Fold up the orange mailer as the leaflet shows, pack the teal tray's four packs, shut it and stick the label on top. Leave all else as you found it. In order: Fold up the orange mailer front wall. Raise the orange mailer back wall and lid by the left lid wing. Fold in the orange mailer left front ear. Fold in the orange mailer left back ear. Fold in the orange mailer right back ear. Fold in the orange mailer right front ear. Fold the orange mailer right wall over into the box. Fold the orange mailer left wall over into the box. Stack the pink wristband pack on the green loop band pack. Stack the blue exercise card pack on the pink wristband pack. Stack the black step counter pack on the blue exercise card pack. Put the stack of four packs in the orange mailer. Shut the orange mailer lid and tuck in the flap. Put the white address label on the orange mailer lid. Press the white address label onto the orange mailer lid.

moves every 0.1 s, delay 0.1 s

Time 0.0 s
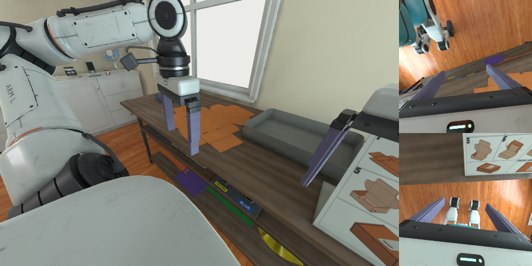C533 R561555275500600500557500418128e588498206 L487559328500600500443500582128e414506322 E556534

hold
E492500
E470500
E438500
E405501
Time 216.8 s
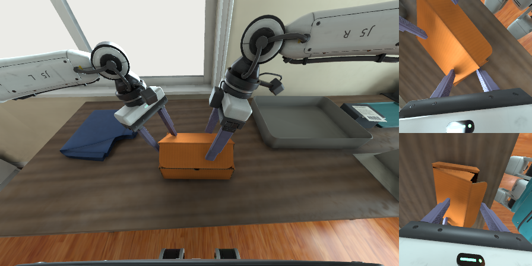C547 R508580312473596495499495400095e596506287 L473591321524597500448513415066e392528283 E500547

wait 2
R500504500499500500494
R501508500498500500490 L500500500
R501508500 L499493502
R500505500 L497486504499497501495e502490500
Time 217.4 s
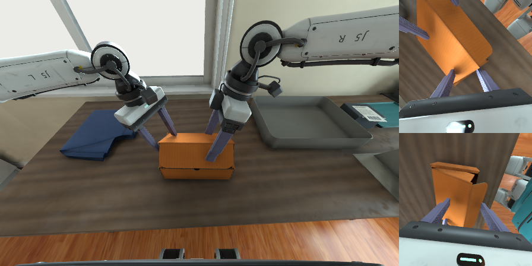C547 R508582312473596494499493400094e596507288 L473591321524597500448513415066e392528283 E500547

R500503500 L490487502497485504500e501486498
L482493500495472507490
L478498498494465509500
L479502498494466508500
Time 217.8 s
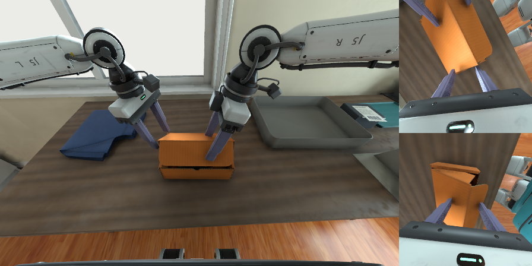C547 R508583312472596494499494400085e596507288 L468586322517599500474505404056e392523283 E500547

L488513498496479505500
L498522499499493502500
L506525500500499501500
R500501500500500500494 L509524500
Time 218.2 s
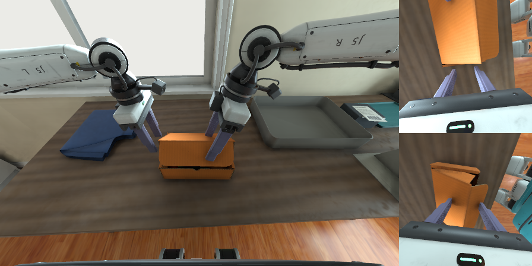C547 R508583312473596494499494400085e596507288 L464593321511599500499500400056e392523283 E500547

R500503500502500500500 L507521500
R500504500504500500488 L504517500
R500504502507500500500 L502510500
R500504502509500500492
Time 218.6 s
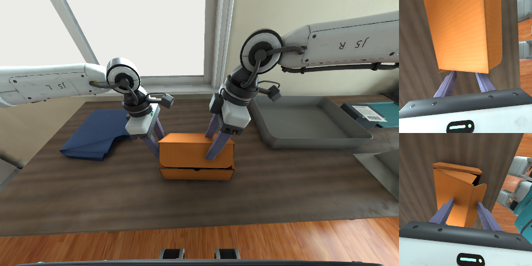C547 R508584312473596499499498400073e596507288 L466600321510599500499500400056e394527285 E500547

R500503503510500500500
R500502504510500500490
R500502505511500500491
R500502505512500500490e499488494
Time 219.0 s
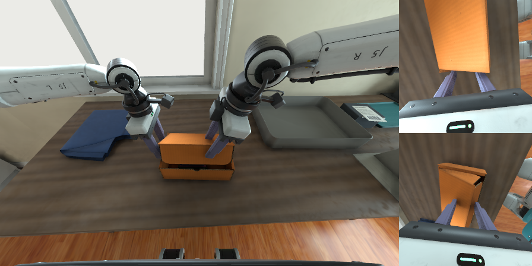C547 R508585313473595513499513401056e597504286 L467600321511599500499500400056e394527285 E500547

R500502505511500500492
R500501505510500500500
R500501504507500500500
hold
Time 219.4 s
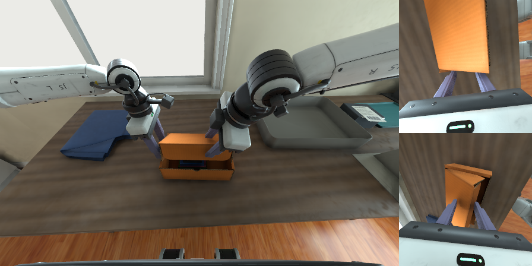C547 R508585315472592528499529404047e597500284 L467601321511599500499500400056e394527285 E500547

hold
R500501500500500500497
hold
hold
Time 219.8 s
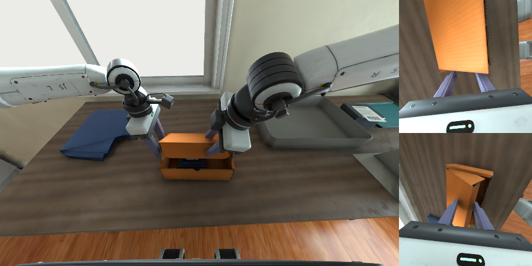C547 R508586315472592529499530405048e597500283 L467601321511599500499500400056e394527285 E500547

R500500501500500500509
hold
hold
R500504499502500499500
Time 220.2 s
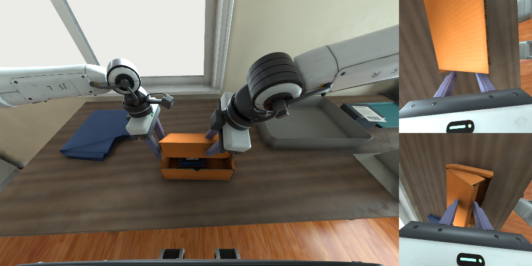C547 R508585315472592529499530405048e597500283 L467601321511599500499500400056e394527285 E500547

R500507498506500499500
R500511496510500500500
R500514495512500500500
R500516495512500499500
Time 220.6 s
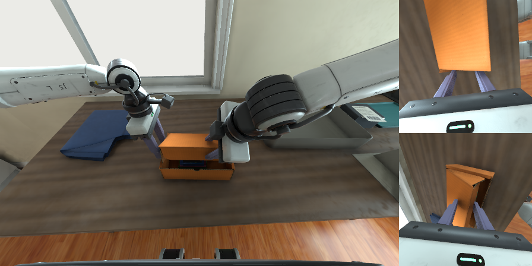C547 R508589314473588540499541409048e596499284 L467601321511599500499500400056e394527285 E500547

R500516494509500499520e487505510
R501512491495500500500e498499501
R501507488480500500540
R499502487477501498500
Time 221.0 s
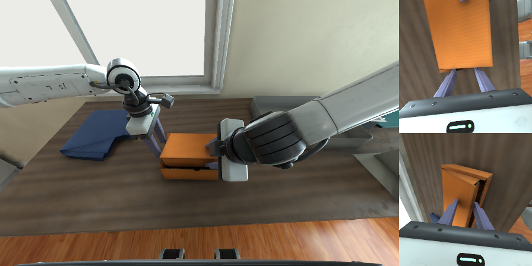C547 R509594310473587542499543410048e592500286 L467601321511599500499500400056e394527285 E500547

R498503485479501495540
R498505487483502492537
R499508489487502490500
R499510491492501493500
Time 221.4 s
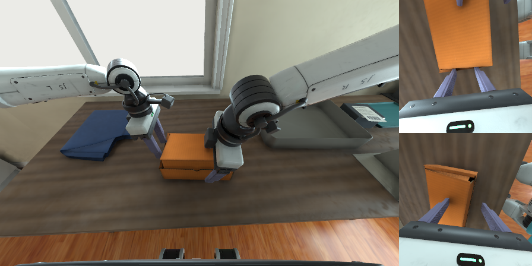C547 R508595305482597516499516401100e589499287 L467601321511599500499500400056e394527285 E500547

R500512493496500496500 L499501500
R501513496 L497490500
R500513498 L493475500e496486494
R500509499499500500500 L483460503504497499500
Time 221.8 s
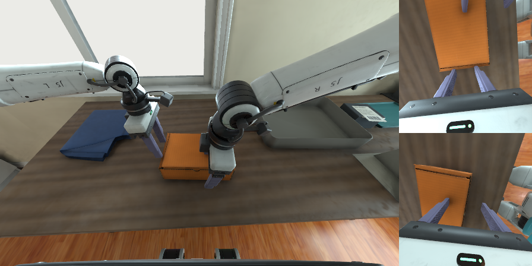C547 R508600302488599511500511401100e584500290 L466598321511599500499500400056e394527285 E500547

R500505499 L471455507507494499500
R500497500 L457460512512490497500
R500488500500500500492 L448468516516487497497
R501467502e508485488 L443471517518485496500
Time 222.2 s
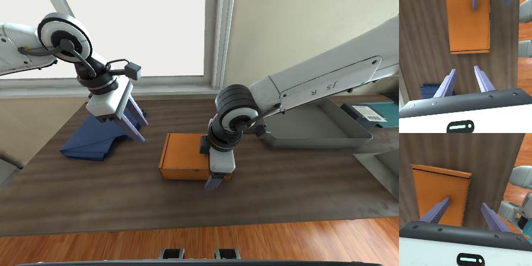C547 R508601302488599510500510401100e583501290 L451580325513598515511514402056e384521274 E500547

R504451503500499500485e514481483 L442470518518485496500
R516448502499494498500e523485480 L441470518518485497500
R529454500498490497492 L441470518518484497500
R540458498498486496500 L441470517518484497500
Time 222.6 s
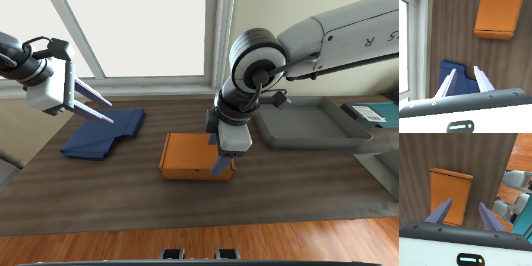C547 R513581303489599509506510401077e590495284 L426567333512589544534538414053e370525252 E500547

R546461497498484495493 L441469517518485497500
R549462496497483494500 L440469516518485497500
R549463496497482494493e529503476 L439469516518484496497
R548464497497483495500e524502477 L439469516518484496500
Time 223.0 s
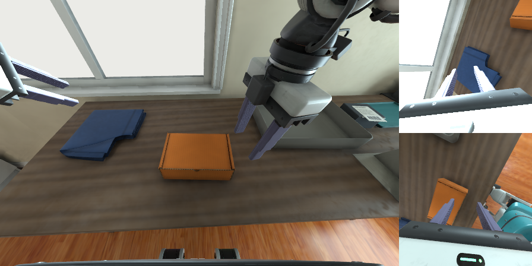C547 R532564301494600504529506405063e606496274 L400553340503573568554556437053e364532235 E500547

R546466497498484495497 L439468516519485497500
R535474498498488495500 L440469515518485497500
R523483498499492496500 L444471513517486497500
R511492500 L457478510513489498500
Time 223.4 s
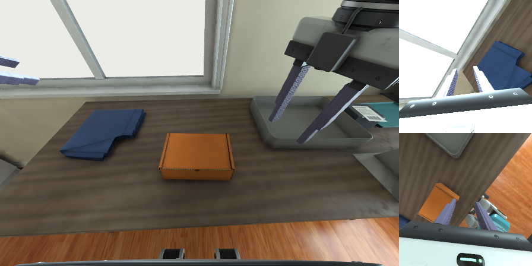C547 R549551300498600500549501413060e615498265 L373540346490553584568565468050e363537225 E500547

L473486506509492498500
L487493503
hold
R501500500
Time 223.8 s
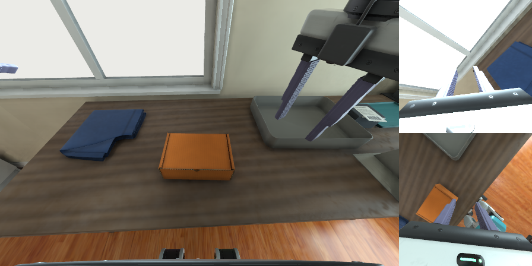C547 R551550300500600501550501414060e616498264 L363534348483544588572567481050e364538222 E500547

hold
hold
hold
B497500496
B489500487
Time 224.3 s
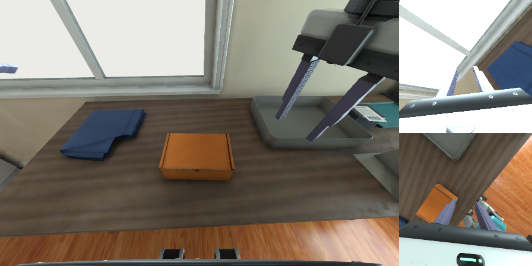C547 R551550300500600500550500414060e616498264 L363534348483544588572567481050e364538222 E500547

B477501473
L502498499 B465501458
R501499498500500500500 B454502446
R501500498 B447503437
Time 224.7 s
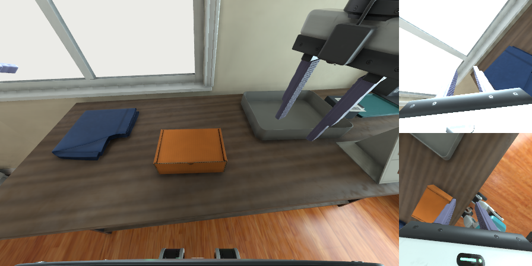C547 R551550300500600500550500414060e616498264 L363535349483544588572567481050e364537222 E500547

L501499499 B442504431
L500500500 B439504427
B439504427
B442504430
